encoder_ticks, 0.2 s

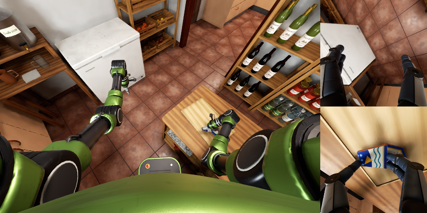R joints 40 4 76 28 -109 45, 372 -401 58, 0 1 -100, 13 -99 -1, 57, tips 0 -37 145, 12 37 147, -12 37 147. L joints 0 37 57 0 -105 0, 726 220 224, 48 0 -88, -88 0 -48, 126, tips 0 75 145, 12 -74 147, -12 -74 147. Torso joints 791. Base. Camera 100 -4 997, 47 -2 -88, -5 -100 0
2506,2089,2912,2364,803,2555,57,0,-37,145,12,37,147,-12,37,147,2048,2466,2691,2048,859,2047,126,0,75,145,12,-74,147,-12,-74,147,791,0,0,2048

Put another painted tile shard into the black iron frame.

2677,2024,3003,2434,854,2720,42,0,-25,143,12,27,146,-12,26,146,2047,2467,2688,2048,860,2048,126,0,75,145,12,-74,147,-12,-74,147,791,0,0,2048
